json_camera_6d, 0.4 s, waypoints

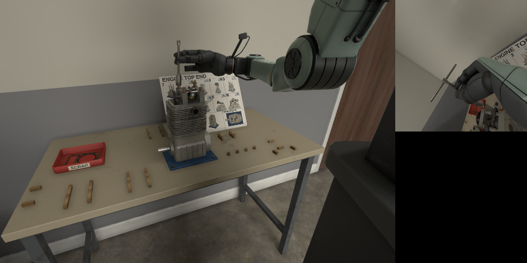R -60 -248 689, -85 22 -48, -53 -40 75, 3, tips 20 43 149, 31 65 150, 8 65 150, -14 52 68. Base. Camera 1218, -1 -90 -45
{"arm": {"position": [-0.060, -0.248, 0.689], "rotation": [0.030, -0.892, -0.452, -0.530, -0.397, 0.749], "gripper": 0.003, "thumb": [0.020, 0.043, 0.149], "index": [0.031, 0.065, 0.150], "middle": [0.008, 0.065, 0.150], "ring": [-0.014, 0.052, 0.068]}, "base": [0.000, 0.000, 0.000]}

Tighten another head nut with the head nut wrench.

{"arm": {"position": [-0.060, -0.247, 0.690], "rotation": [0.026, -0.892, -0.452, -0.529, -0.396, 0.750], "gripper": 0.000, "thumb": [0.020, 0.059, 0.144], "index": [0.030, 0.061, 0.148], "middle": [0.007, 0.055, 0.145], "ring": [-0.014, 0.052, 0.068]}, "base": [0.000, 0.000, 0.001]}
